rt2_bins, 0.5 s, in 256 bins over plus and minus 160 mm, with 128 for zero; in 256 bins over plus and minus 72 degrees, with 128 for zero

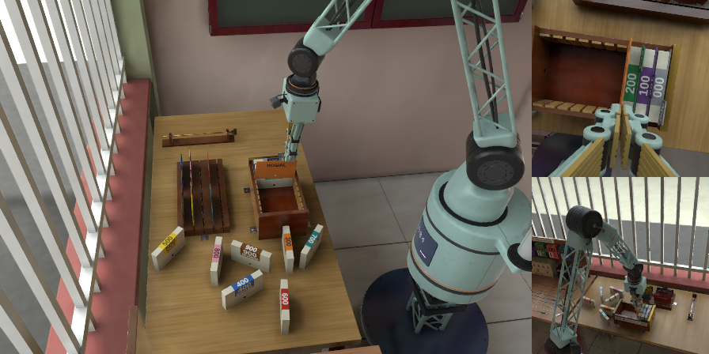R 545 -219 189, 7 0 -100, 1 -100 0, 1. Base. Camera 798 876 1156, -12 -71 -69, -99 14 2

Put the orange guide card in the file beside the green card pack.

0 133 128 106 128 135 128 255 128 128 128
